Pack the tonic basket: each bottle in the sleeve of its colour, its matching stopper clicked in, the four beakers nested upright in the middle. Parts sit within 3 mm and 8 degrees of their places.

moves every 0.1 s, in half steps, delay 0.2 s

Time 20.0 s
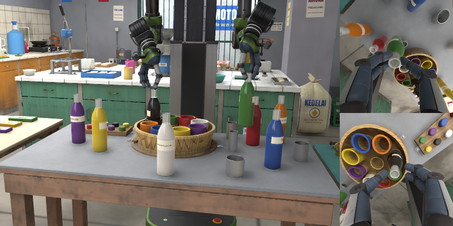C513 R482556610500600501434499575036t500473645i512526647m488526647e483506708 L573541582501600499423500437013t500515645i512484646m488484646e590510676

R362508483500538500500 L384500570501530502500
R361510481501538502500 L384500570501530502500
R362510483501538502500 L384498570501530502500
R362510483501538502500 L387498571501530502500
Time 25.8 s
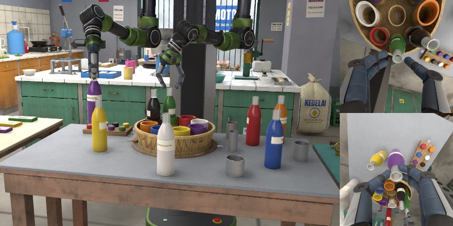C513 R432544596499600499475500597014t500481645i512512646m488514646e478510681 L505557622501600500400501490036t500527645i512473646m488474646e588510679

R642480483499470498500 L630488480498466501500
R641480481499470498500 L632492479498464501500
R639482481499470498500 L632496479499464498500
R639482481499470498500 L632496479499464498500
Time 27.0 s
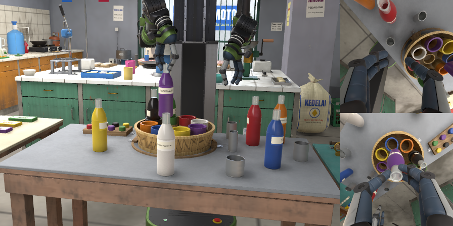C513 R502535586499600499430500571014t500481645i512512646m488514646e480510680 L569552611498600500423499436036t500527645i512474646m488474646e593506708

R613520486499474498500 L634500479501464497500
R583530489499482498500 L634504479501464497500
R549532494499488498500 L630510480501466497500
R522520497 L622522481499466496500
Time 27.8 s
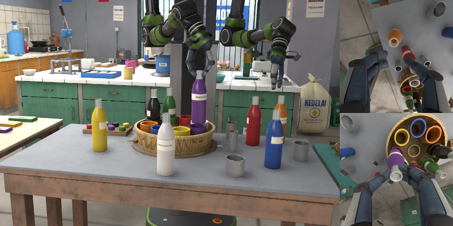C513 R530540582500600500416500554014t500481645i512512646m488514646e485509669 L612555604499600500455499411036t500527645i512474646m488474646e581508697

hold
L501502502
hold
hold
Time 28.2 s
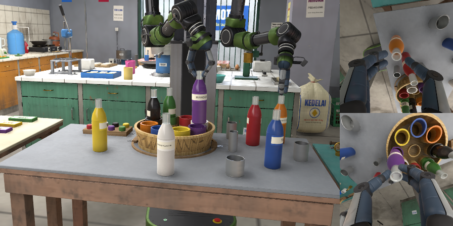C513 R530541582500600499416500554014t500481645i512512646m488514646e485509669 L617560603500600499461499408036t500527645i512474646m488474646e581508695

hold
hold
hold
L496498501
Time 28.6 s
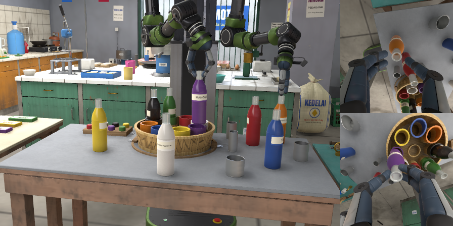C513 R530541582500600500416500554014t500481645i512512646m488514646e485509669 L617560604500600499461499408036t500527645i512474646m488474646e581508695

hold
hold
hold
R497504503501500502500 L499512503t500497500i500502500m500502500
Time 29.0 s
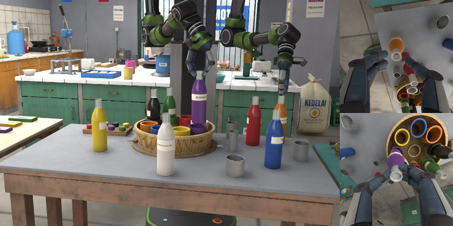C513 R530541582500600500416500554014t500481645i512512646m488514646e485509669 L617560603500600499461499408036t500527645i512474646m488474646e581508695

R497510503503500501500 L499526503502500499500t500495500i500504500m500505500
R497516503503500503500 L499536504t500495500i500504500
R497518503 L501536502t500495500i500504500m500505500
R499520503 L501528502t500495500i500504500m500505500
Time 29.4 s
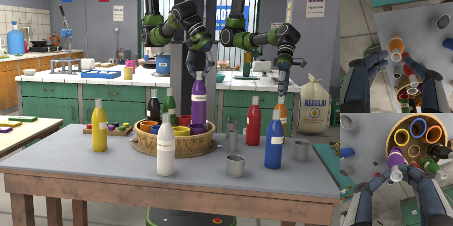C513 R530542582499600500416499554014t500481645i512512646m488514646e485509669 L616562603500600500461500408032t500525645i512475646m488476646e581508695

R499528504 L501518502t500495500i500504500m500505500
R499546504 Lt500498500i500504500m500505500
R499564503 Lt500501500i500504500m500505500
R499578503t500513495i500488495m500487494 L499500503i500504500m500505500
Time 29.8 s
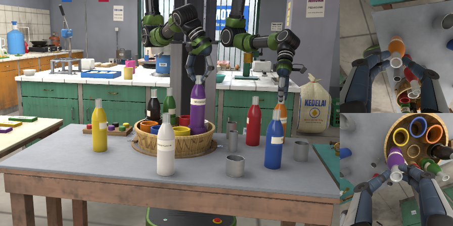C513 R530546582498600501416498554014t500481645i512512646m488514646e485509670 L617567603500600500461500408022t500519646i512480646m488482646e582508695

R498578501 Li500504500m500505500
R499564503 Li500504500m500505500
R499542503 Li500504500m500499500
R499520503 Lt500495499i500501500m500503499
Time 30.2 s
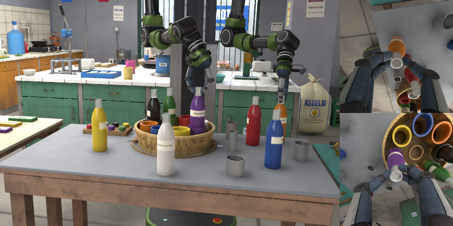C513 R530558583498600501416498554014t500481645i512512646m488514646e484509671 L617567604500600500461500408019t500521646i512484646m488486647e582508695

R501508502 Lt500489496i500505498m500507497
Lt500485494i500509496m500511495
Lt500489496i500508497m500509497
Li500508497m500510497
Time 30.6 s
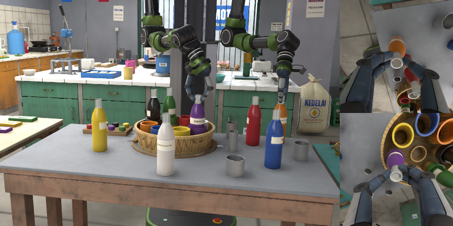C513 R530564582498600501416498554014t500481645i512512646m488514646e484509672 L617567604500600500461500408017t500520645i512485647m488487647e582508695

hold
R499500503t500507498i500494498m500494498 L499488503
Rt500501500i500499500m500499500 L499474503498500501500i500508497m500509496
R499500503500502500500t500498500i500502500m500501500 L497446503498502501500t500489496i500509497m500510496
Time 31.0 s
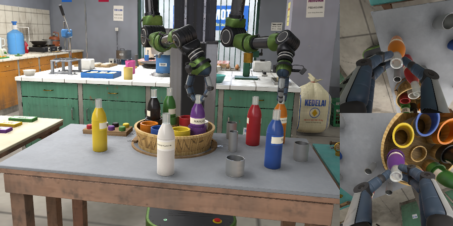C513 R530564582498600501416498554014t500481645i512512646m488514646e484509672 L617568604500600501461501408015t500519645i512486646m488488647e582508695

R499500503500504500500t500497500i500503500m500502500 L496414501498506501500t500487495i500510496m500511495
R499492504t500496500i500504500m500503500 L492386503498508501500t500486495i500511496m500512495
R499476503t500492500i500512500m500510500 L488370502500510500500t500485494i500512495m500513494
R492460503499502498500i500512500m500510500 L480364504500512500500
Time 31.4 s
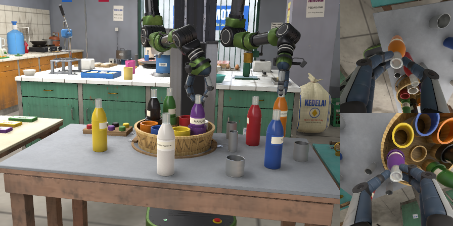C513 R530564582498600501417498555019t500479645i512515647m488516646e484509672 L616558604500600500459500409015t500519645i512486646m488488647e581508695

R477450501499506498500t500497500i500509500 L474362504500514500500
R451452499499510498500 L461364504500514500500
R418462495499516498500 L447370505502516499500
R392476493499520498500 L429384507503520501500
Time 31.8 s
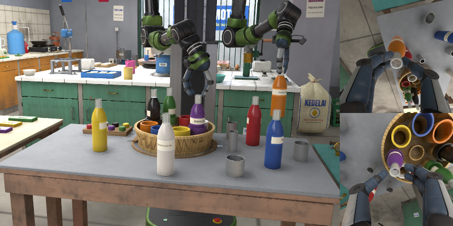C513 R528558583499600501418499557036t500472645i512526647m488525646e484509672 L613536604500600499453499412014t500518645i512486646m488488646e583509693

R375488493499524498500 L408400509501522502500
R369496493500524500500 L389426509501524502500
R367498492498526501500 L375454510500526500500
R367500492499526503500 L367484511501526502500
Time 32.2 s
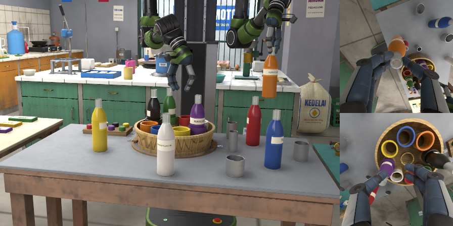C513 R511554581501600501425500566036t500473645i512526647m488526646e481510676 L601517604500600499443499418014t500518645i512486646m488488646e587510687

R367502493499524503500 L364506509501526502500
R367502492501524502500 L364520509501526502500
R367502492501524502500 L363526507501526502500
R367500492501524502500 L364528503501526502500
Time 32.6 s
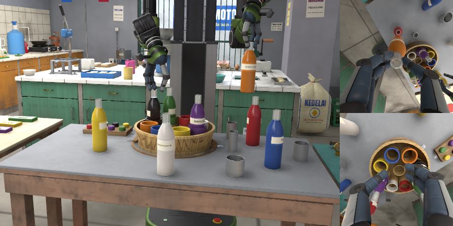C513 R488554579501600500436500576036t500473645i512526647m488526646e479510678 L579515606501600500431500427014t500518645i512486646m488488646e589510688

R367500492501524502500 L363528499499526503500
R369502493501524502500 L363528495499526503500
R368502491499526503500 L363528493499526503500
R372506494499526503500 L363528488499526503500
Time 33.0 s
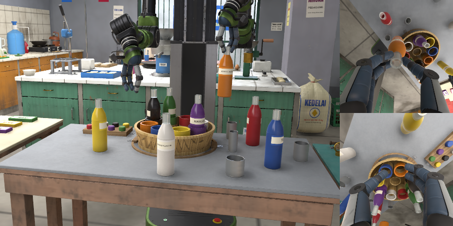C513 R466555577501600501447500585036t500473645i512526647m488526646e478510676 L556520606501600500421501438014t500518645i512486646m488488646e592510687

R378512494499524503500 L365528486499526503500
R398518496500520500500 L365528481501526502500
R427522497500514500500 L367528479501528502500
R458520499501510502500 L366528477499528503500
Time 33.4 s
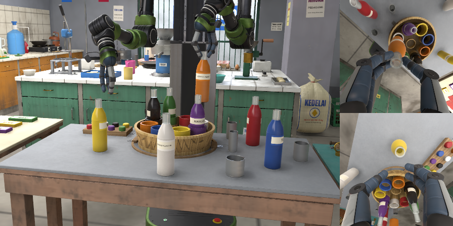C513 R444556576501600500460500592036t500473645i512526647m488526646e474509671 L534525603501600500413500451014t500518645i512486646m488488646e589510679

R481512500 L367528474499526503500
L368528472499526503500
L370530471499526503500
L373532473499526503500
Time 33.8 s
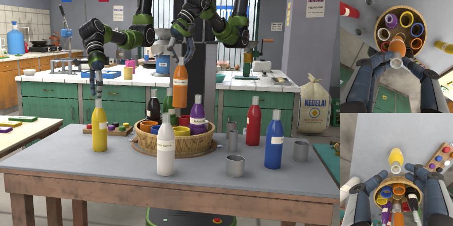C513 R436559575500600500465500594036t500473645i512526647m488526646e471508668 L511530599501600500406501465014t500518645i512486646m488488646e580508668

L380536475499524503500
L398538479499522503500
L427536484499516503500
L457526491499510503500
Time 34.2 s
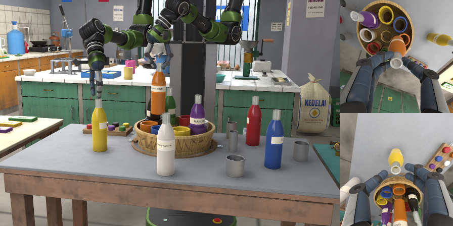C513 R436560575500600500465500594036t500473645i512526647m488526646e471508668 L490536594501600500402501479014t500518645i512486646m488488646e567504658

L480514498
hold
hold
hold
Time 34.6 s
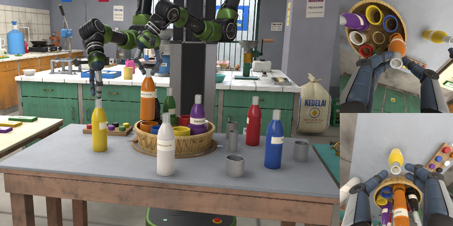C513 R436560575500600500465500594036t500473645i512526647m488526646e471508668 L482541592500600500401500485014t500518645i512486646m488488646e562502654

hold
hold
L503496501
L504496501
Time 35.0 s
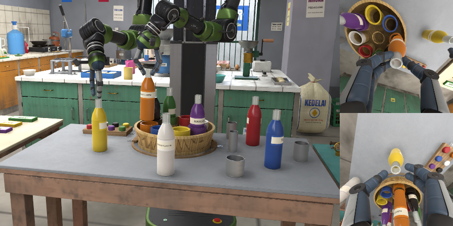C513 R436559575500600500465500594036t500473645i512526647m488526646e471508668 L482541592500600500401500485014t500518645i512486646m488488646e562502654

hold
hold
hold
hold
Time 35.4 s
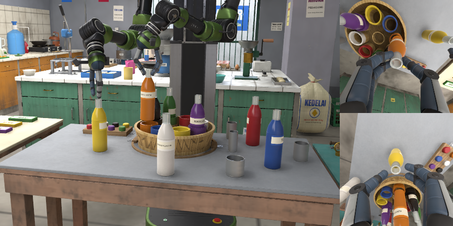C513 R436559575500600500465500594036t500473645i512526647m488526646e471508668 L483541592500600500401500485014t500518645i512486646m488488646e562502654

R504512501t500504500i500495500m500495500 L503502501501500497500t500486495m500513494
R504526501497500499500 L505510503
R507536502t500504500i500495500 L505514503503500497500
R505538503t500504500i500495500m500495500 L505518503501500497500
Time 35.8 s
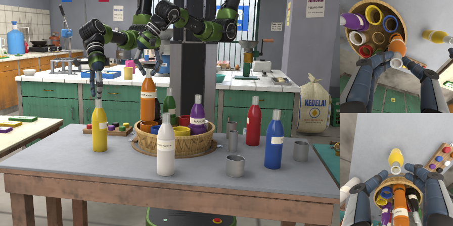C513 R436561575500600500465500594030t500476645i512523647m488523646e471508668 L483542592501600500401501485014t500518645i512486646m488488646e561501654

R503528503t500504500i500495500m500495500 L503520501
R503518501t500504500i500495500m500495500 L503526501
Rt500504500i500495500m500495500 L503542503
Rt500499500i500495500m500495500 L503562503
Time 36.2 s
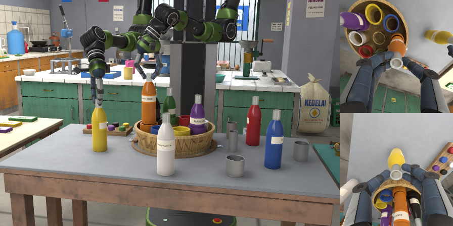C513 R437567575501600500465501594022t500479645i512519647m488519647e471508668 L483545592502600501401502485014t500518645i512486646m488488646e561501653

Ri500495500m500495500 L503578503
Ri500499500m500498500 L503580501
Rt500507498i500497498m500497498 L503566501
Rt500514495i500493497m500494497 L503544501
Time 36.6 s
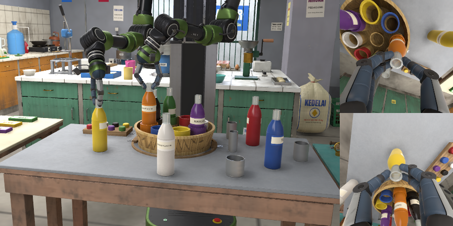C513 R437567575501600499465501594018t500479645i512514647m488514647e471508668 L483556592502600501401502485014t500518645i512486646m488488646e562502654

Rt500517494i500488495m500489495 L503522503
Rm500488495
Rt500513495i500487495
hold
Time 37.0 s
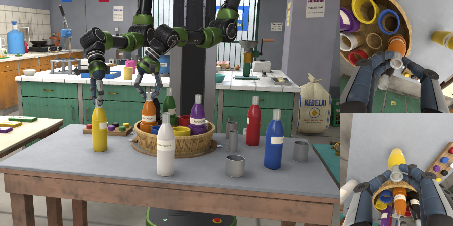C513 R437568575501600499465501594014t500483644i512514646m488514646e471508668 L483564592502600501401502485014t500518645i512487646m488488646e562502654

Ri500488495
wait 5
R503484503501500502500 L501500502t500493498i500506498m500507498
R505470503501498502500 L501500502500498500500t500501500i500501500m500501500
R506454500 Lt500502500i500498500m500498500
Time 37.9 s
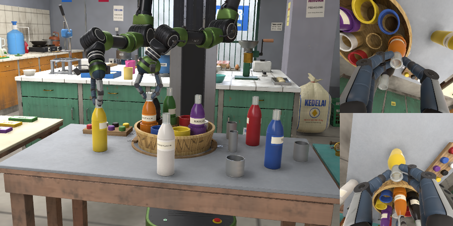C513 R437568575501600499465501594013t500483644i512513646m488513646e471508668 L483564592502600501401502485014t500518645i512487646m488488646e562502654

R509442501500496500500 L503498503500496500500t500502500i500497500m500497500
R513428500500494500500 L503484503t500503500i500496500m500496500
R519418500500492500500 L505466503t500508500i500490500m500488500
R530414501500490500500 L518452503499496503500t500509500m500488500
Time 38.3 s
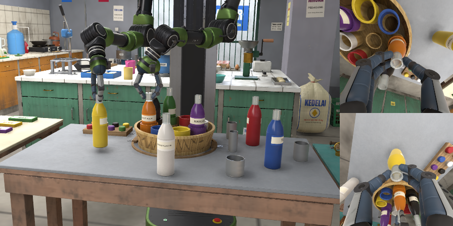C513 R437562575500600500464500593013t500483644i512513646m488513646e471508668 L483564592502600501401502484018t500521645i512485646m488486647e562502654

R542416501500488500500 L537448504499492503500t500505500i500492500m500491500
R559428499500486500500 L571454506499486503500t500500501
R571442499500484500500 L601466506500482500500t500498500
R582458500502484499500 L623478508500480500500m500499500
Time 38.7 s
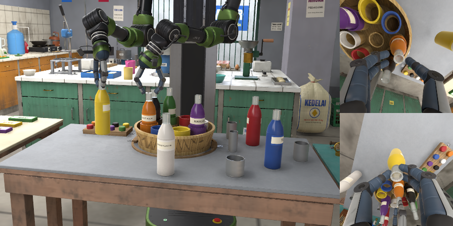C513 R441549575500600500459500591013t500483644i512513646m488513646e472508668 L485558592501600501402501481036t500529645i512476646m488475647e564503656

R588470498502482499500 L632486509500478500500
R592480497500482500500 L635492508500478500500
R598490497500482500500 L636494510500478500500
R609494498500482500500 L636496510499478498500
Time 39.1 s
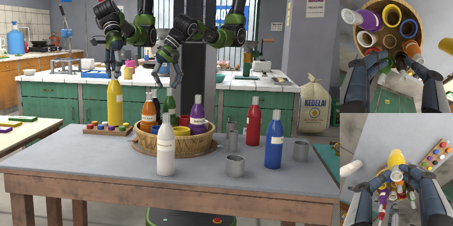C513 R454541574500600500451500587013t500483644i512513646m488513646e474508668 L503553593500600500404500471036t500527645i512474646m488474647e576507664

R621498498499480498500 L636496510499476498500
R630498497499478498500 L638496509499476498500
R633498496499476498500 L637496507499476498500
R635496495499476498500 L635496508499478498500
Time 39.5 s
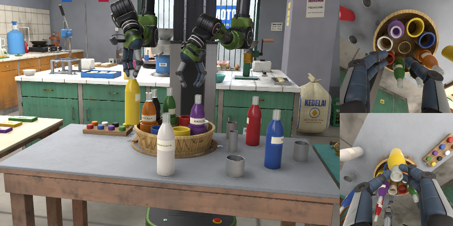C513 R472540573499600500442499581013t500483644i512513646m488513646e477509669 L526552594500600500409500458036t500527645i512474646m488474647e586510675

R633496496499476498500 L635496508499478498500
R628498498500478500500 L636496510499478498500
R619498496500478500500 L636496510499478498500
R596496498499482498500 L634500510499478498500
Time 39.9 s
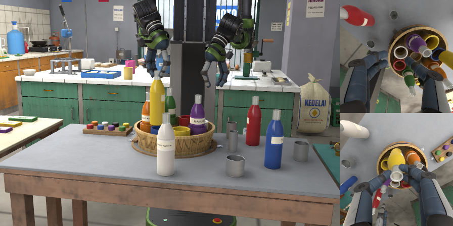C513 R494540572499600500431500572013t500483644i512513646m488513646e480509668 L549552595500600500416500446036t500527645i512474646m488474647e591510686

R569496498499488498500 L633506508501476497500
R539498502499494498500 L625520507501478497500
L612530507501480497500
L580540505499484498500
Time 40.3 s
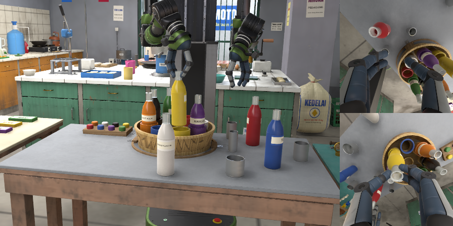C513 R513540571499600500423499564013t500483644i512513646m488513646e483508664 L575552597500600500425500434036t500527645i512474646m488474647e590509694

L550540505499488498500
L522528503
hold
L503504501
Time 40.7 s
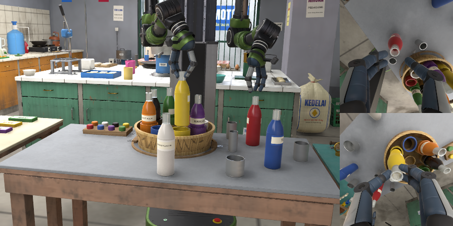C513 R514541571500600500423500563013t500483644i512513646m488513646e483508664 L588558597499600500431500428036t500527645i512474646m488474647e588509695

hold
hold
hold
hold
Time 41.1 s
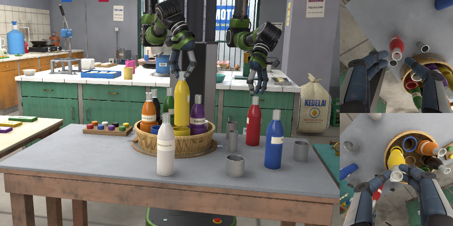C513 R514541571500600500423500563013t500483644i512513646m488513646e483508664 L589560597500600500432500427036t500527645i512474646m488474647e587509695

hold
R499496503 L497498503
hold
R497498503
